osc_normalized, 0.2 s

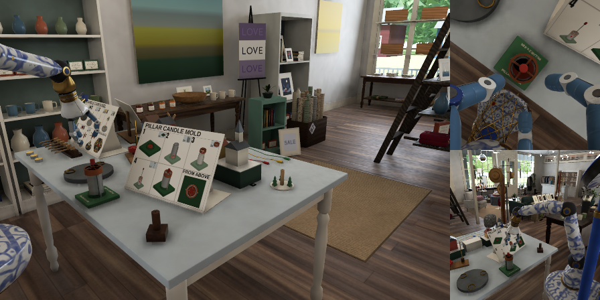R 506 179 265, 25 10 -96, 14 -99 -6, 52, tips 0 -34 146, 29 17 146, -30 17 146. Base. Camera 25 -1014 586, 68 66 -31, 69 -72 -1

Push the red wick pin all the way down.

[0.030, 0.016, -0.147, 0.000, 0.000, 0.000, 0.29, 0.000, -0.003, 0.005, 0.018, 0.006, 0.006, -0.010, 0.008, 0.006, 0.000, 0.000, 0.000]
